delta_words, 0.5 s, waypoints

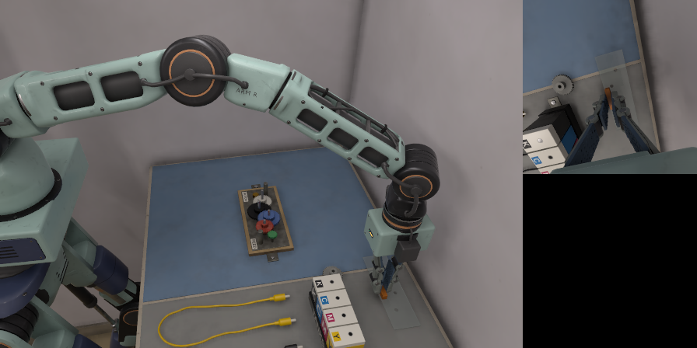R 226 665 459, 1 100 0, 99 -1 15, 9. Camera 1515, -1 64 77, 100 2 0

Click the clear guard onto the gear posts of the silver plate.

R left 8 up 63 away 8 ccw 12 close 9
